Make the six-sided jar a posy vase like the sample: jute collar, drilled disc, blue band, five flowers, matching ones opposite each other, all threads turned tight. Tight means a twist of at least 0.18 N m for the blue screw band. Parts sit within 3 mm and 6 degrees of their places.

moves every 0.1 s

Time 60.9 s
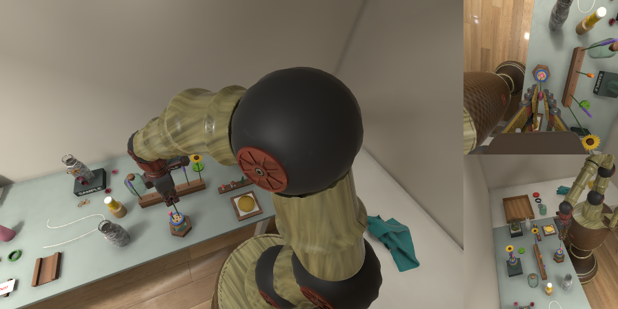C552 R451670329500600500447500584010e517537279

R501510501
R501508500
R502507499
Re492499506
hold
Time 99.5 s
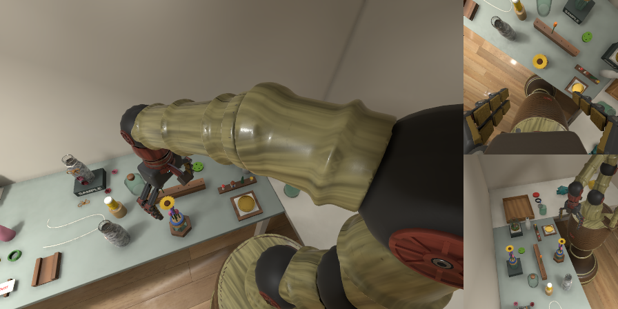C552 R461643318500600500554500584132e539533263

hold
hold
hold
hold
hold
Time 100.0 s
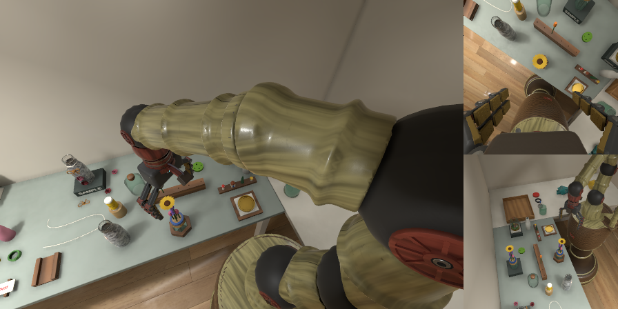C552 R461643318500600500554500584132e539533263

done
